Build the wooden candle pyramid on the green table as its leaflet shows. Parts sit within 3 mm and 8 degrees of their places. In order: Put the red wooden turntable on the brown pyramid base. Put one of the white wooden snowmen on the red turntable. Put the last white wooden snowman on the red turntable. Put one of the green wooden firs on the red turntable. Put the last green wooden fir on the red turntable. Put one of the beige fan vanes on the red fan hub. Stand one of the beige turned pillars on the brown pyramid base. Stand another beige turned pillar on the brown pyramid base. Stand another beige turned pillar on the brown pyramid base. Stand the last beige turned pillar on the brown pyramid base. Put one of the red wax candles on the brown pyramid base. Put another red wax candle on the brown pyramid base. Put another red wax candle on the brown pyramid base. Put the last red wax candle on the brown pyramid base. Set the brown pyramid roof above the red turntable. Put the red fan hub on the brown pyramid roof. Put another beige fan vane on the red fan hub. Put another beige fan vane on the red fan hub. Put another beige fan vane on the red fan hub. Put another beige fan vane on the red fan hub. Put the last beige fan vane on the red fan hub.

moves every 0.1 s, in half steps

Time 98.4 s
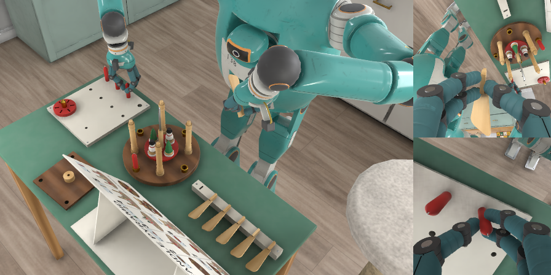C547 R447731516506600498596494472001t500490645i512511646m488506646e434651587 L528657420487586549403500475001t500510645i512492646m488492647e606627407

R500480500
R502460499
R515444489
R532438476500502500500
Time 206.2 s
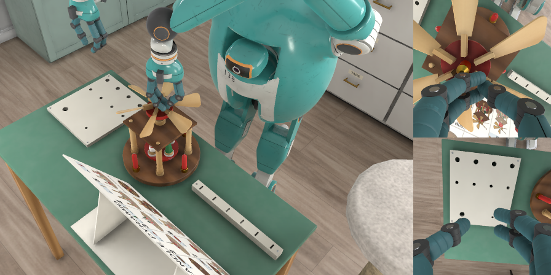C547 R427681506500600500581500441028t500477645i512522646m488522647e439621579 L484685449500600500597500475000t500503644i512496646m488496646e550590448

L497458505t500505500i500495500m500495500
L496442527t500517501i500485501m500485501
L496436550t500518501i500481501m500485501
L494432563t500516501m500484501
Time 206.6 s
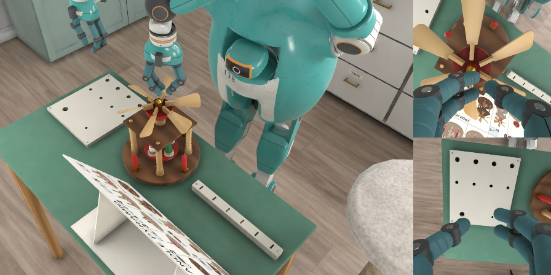C547 R427681506500600500581500441028t500477645i512522646m488522646e439621579 L483674454499600500597501475012t500515645i512486646m488486646e552586452

L495434565
L497446554
L498462537m500498500
L498482518
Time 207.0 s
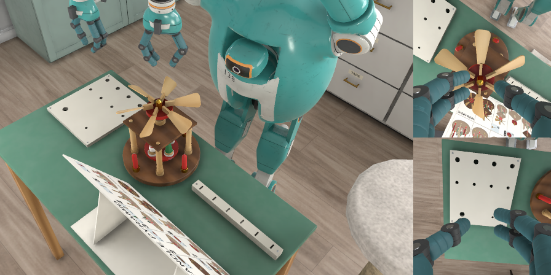C547 R427681506500600500581500441028t500477645i512522646m488522646e439621579 L483662466500600500597500475030t500524645i512477647m488477647e554582460

L497494505
L500500500
hold
L501504502t500505500i500496500m500496500
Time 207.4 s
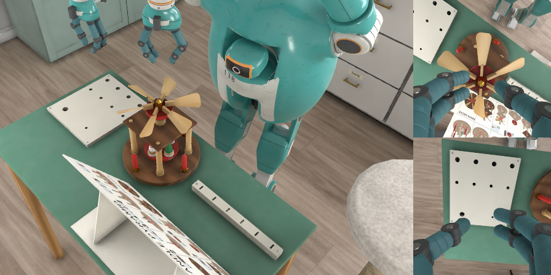C547 R427681506500600500581500441028t500477645i512522646m488522646e439621579 L482661467500600500597500475030t500524645i512477647m488477647e554582460

L503520514500504500500t500511500i500489500m500489500
L506540530500510500500t500511500
L505554540501514502500
L506562544501516502500
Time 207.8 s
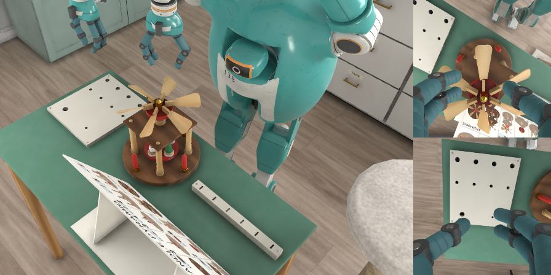C547 R427681506500600500581500441028t500477645i512522646m488522646e439621579 L484671473499600500595501468051t500535645i512467647m488467647e553583462

L507564540500514500500
L505562532500512500500
L502558518
L500554506
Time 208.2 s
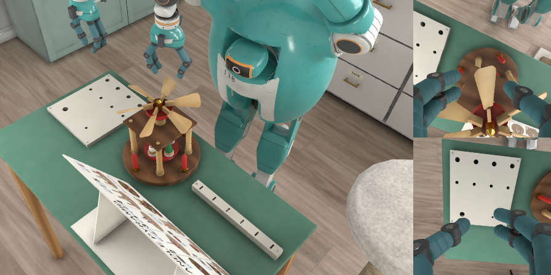C547 R427681506500600500581500441028t500477645i512522646m488522646e439621579 L484684479499600500592501461052t500535645i512466647m488466647e548586464

L500548500
L500542500
L500534500
L500526500
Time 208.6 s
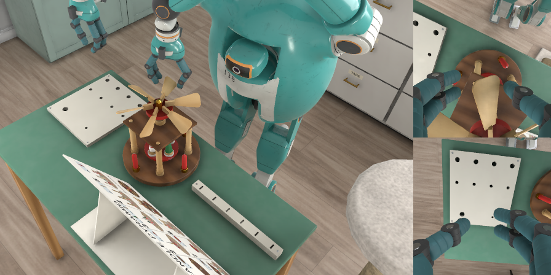C547 R427681506500600500581500441028t500477645i512522646m488522647e439621579 L485692479499600500592501461052t500535645i512466647m488466647e544589465

L500514500
hold
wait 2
L498500501
L496500501
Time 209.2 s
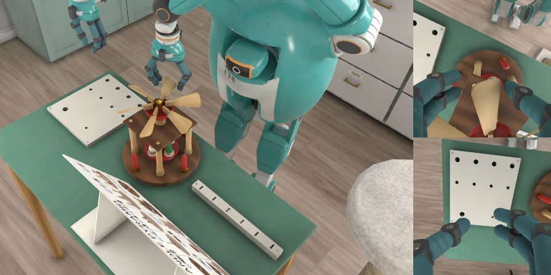C547 R427681506500600500581500441028t500477645i512522646m488522646e439621579 L484693479499600500592501461052t500535645i512466647m488466647e543590465

L494500502
hold
L498500501
hold
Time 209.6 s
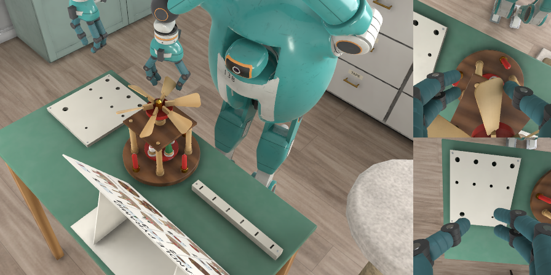C547 R427681506500600500581500441028t500477645i512522646m488522646e439621579 L484693479499600500592501461052t500535645i512466647m488466647e543591465

hold
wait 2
L504486499t500508500i500492500m500491500
L508470497t500509500i500491500
L508452497
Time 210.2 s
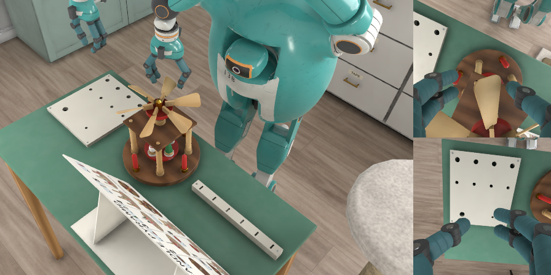C547 R427681506500600500581500441028t500477645i512522646m488522647e439621579 L484690479499600500592501461062t500540645i512461647m488461647e545589465

L504440494
L503426484
L503418472
L502416463
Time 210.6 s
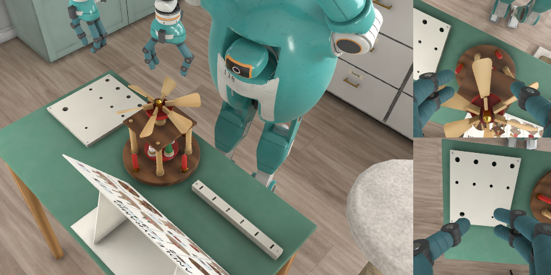C547 R427681506500600500581500441028t500477645i512522646m488522646e439621579 L485675476499600500592501461069t500544645i512457647m488458647e552583463

L502422463
L501436470
L501456478
L501478489
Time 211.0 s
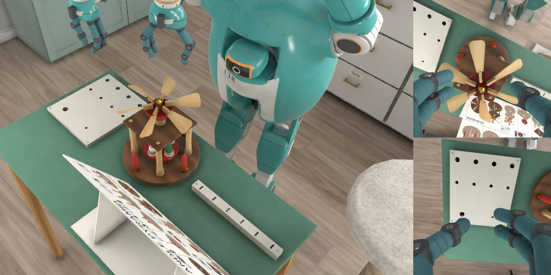C547 R427681506500600500581500441028t500477645i512522646m488522646e439621579 L485661469499600500592501461069t500544645i512457647m488458647e557580459

hold
L500500500
hold
hold
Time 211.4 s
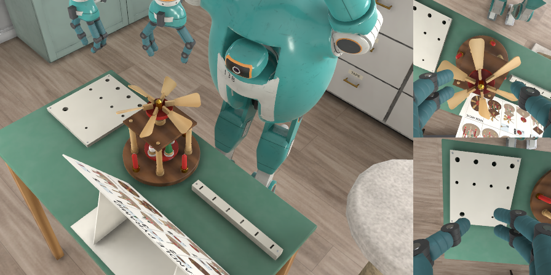C547 R427681506500600500581500441028t500477645i512522646m488522647e439621579 L485660469499600500592501461069t500544645i512457647m488458647e557580459

hold
hold
hold
hold
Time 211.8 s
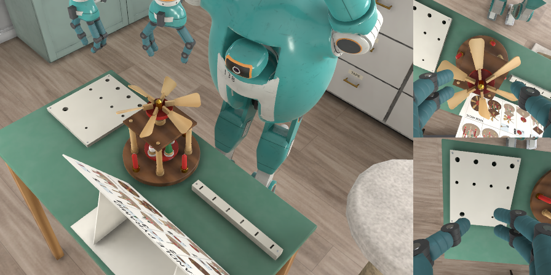C547 R427681506500600500581500441028t500477645i512522646m488522646e439621579 L485660469499600500592501461069t500544645i512457647m488458647e557580459

done
